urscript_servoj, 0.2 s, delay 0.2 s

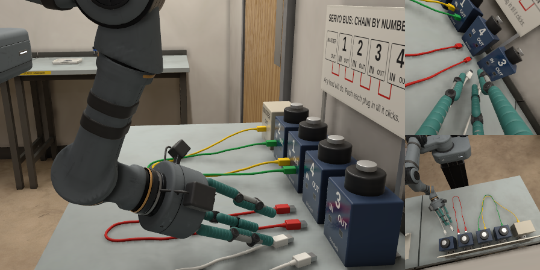R joints 76 -67 91 112 5 -100 110, 568 -90 846, 82 32 -47, 44 16 88, 36. Torso joints 874. Base. Camera 446 -684 1195, 5 95 -31, 100 -5 -1
servoj([1.3182, -1.1736, 1.5844, 1.9628, 0.0796, -1.7374, 1.9133])
rq_move(183)
set_torso([0.874])
set_base([0.000, 0.000, 0.0000])

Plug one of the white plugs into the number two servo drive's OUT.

servoj([1.2464, -1.1520, 1.6344, 1.8552, 0.1039, -1.6677, 1.9255])
rq_move(197)
